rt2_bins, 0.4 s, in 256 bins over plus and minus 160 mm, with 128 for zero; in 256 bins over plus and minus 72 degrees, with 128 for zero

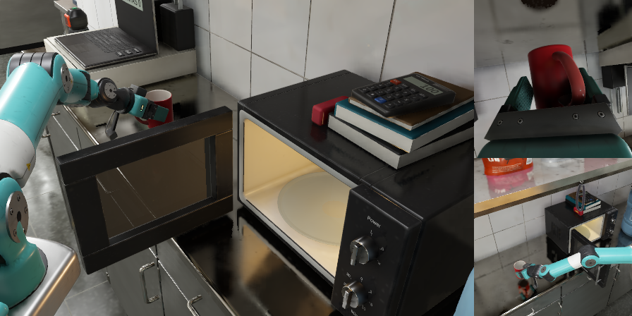R 962 -48 105, 72 -41 -57, 49 87 0, 77. Camera -123 -497 682, 83 16 -54, 19 -98 0

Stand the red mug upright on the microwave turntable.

0 94 105 182 128 128 125 76
